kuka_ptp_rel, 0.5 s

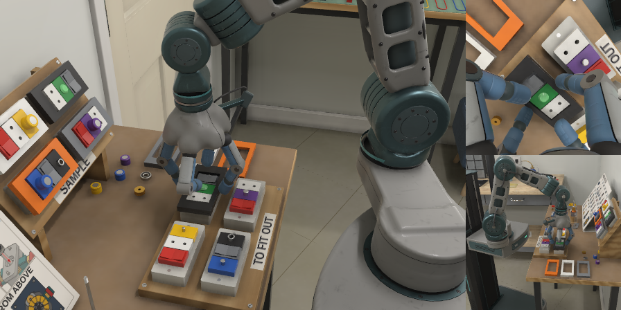R joints 57 -89 10 116 1 57 -76, 424 29 912, -4 -4 -100, -30 95 -2, 48, tips 0 -33 129, 37 0 159, 0 34 127, -37 0 158. Torso joints 549. Base. Camera 37 584 1453, 41 -70 -58, -86 -51 0

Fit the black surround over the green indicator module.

PTP_REL {A1 1.23, A2 -0.54, A3 -0.55, A4 1.65, A5 -0.98, A6 -3.13, A7 0.10}
GRIP(47.7)
